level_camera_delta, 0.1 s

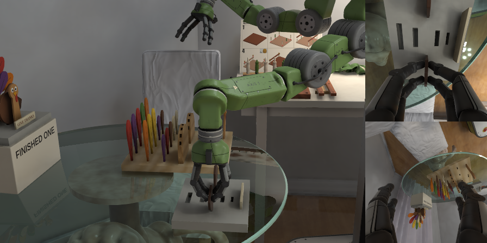R 33 320 1989, -38 83 -41, 73 0 -68, 126, tips 18 -74 147, 18 74 147, -18 74 147, -18 -74 147. L 52 575 1114, -1 100 1, 99 1 -14, 3, tips 18 10 146, 18 -9 147, -18 -10 146, -18 9 147. Base. Camera 651, -1 32 95, 100 3 0

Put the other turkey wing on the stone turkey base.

R500500500i500500500m500500500r500500500 L500501500500500500502t500501500i500498500m500499500r500501500 B500500500
